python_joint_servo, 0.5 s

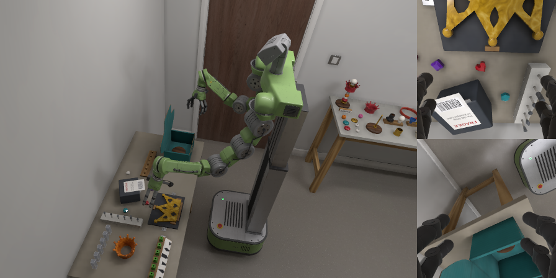R joints 21 -31 84 64 131 151 -48, 444 -285 1018, 11 20 -97, -87 50 0, 89, tips 18 -53 147, 18 52 147, -18 52 147, -18 -52 147. L joints 26 20 16 78 144 124 22, 578 404 950, 26 1 -97, 1 100 1, 126, tips 19 74 147, 18 -74 146, -18 -74 146, -18 74 146. Torso joints 791. Base. Camera 274 1325 2294, 3 -72 -69, -99 -12 9
right.servo_j([0.375, -0.537, 1.459, 1.114, 2.295, 2.636, -0.841])
right.gripper.move(0.089)
right.move_thumb(0.018, -0.053, 0.147)
right.move_index(0.018, 0.052, 0.147)
right.move_middle(-0.018, 0.052, 0.147)
right.move_ring(-0.018, -0.052, 0.147)
left.servo_j([0.454, 0.350, 0.272, 1.354, 2.505, 2.158, 0.391])
left.gripper.move(0.126)
left.move_thumb(0.019, 0.074, 0.147)
left.move_index(0.018, -0.074, 0.146)
left.move_middle(-0.018, -0.074, 0.146)
left.move_ring(-0.018, 0.074, 0.146)
torso.move(0.791)
base.move(0.000, 0.000, 0.000)

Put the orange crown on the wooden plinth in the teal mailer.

right.servo_j([0.378, -0.536, 1.459, 1.113, 2.296, 2.635, -0.844])
left.servo_j([0.452, 0.348, 0.274, 1.357, 2.503, 2.161, 0.391])
left.move_thumb(0.019, 0.074, 0.146)
left.move_middle(-0.018, -0.074, 0.147)
base.move(0.003, 0.118, -0.005)
